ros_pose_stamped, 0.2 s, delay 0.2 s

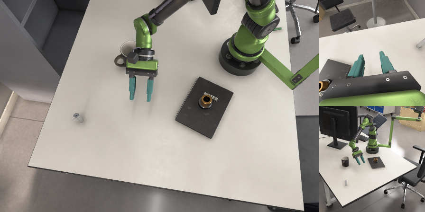R 460 -45 127, 52 56 -64, 73 -69 -1, 45. Camera 590 237 777, -23 -31 -92, -81 59 0
pose: {position: {x: 0.4599, y: -0.0451, z: 0.1265}, orientation: {x: -0.833, y: -0.359, z: -0.386, w: 0.170}}
gripper: {position: 0.0450}

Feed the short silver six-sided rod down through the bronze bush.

pose: {position: {x: 0.5565, y: -0.1025, z: 0.1225}, orientation: {x: -0.874, y: -0.230, z: -0.413, w: 0.110}}
